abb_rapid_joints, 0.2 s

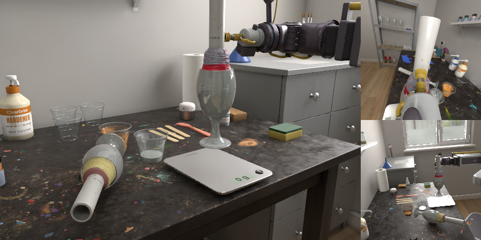R joints -46 91 16 16 91 -78 68, 298 527 314, -56 83 1, 77 51 39, 0. Torso joints 561. Camera -441 509 328, 95 14 -27, 15 -99 0
MoveAbsJ [-45.9,91.2,16.2,16.2,90.6,-78.3,68.4], vmax, fine, tool0;
g_MoveTo 0.0;
Set_torso [560.6];

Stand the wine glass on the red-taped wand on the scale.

MoveAbsJ [-45.7,87.8,15.9,15.9,91.1,-78.6,64.8], vmax, fine, tool0;
